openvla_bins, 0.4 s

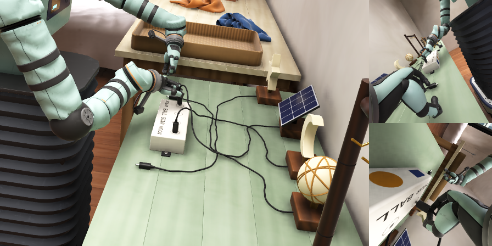R 2 -86 1402, 90 34 27, -11 -41 90, 0, tips 15 34 87, 16 44 88, 6 37 55. L -61 -159 1616, -28 96 10, -33 -19 92, 17, tips 13 -19 91, 14 -60 91, 5 -37 62. Camera 605, 12 -90 -43

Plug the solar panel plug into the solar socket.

126 135 131 128 128 128 0 129 134 125 129 122 125 128 129 127 128 128 128 128 128 128 54 128 128 128 128 128 128 128 128 128
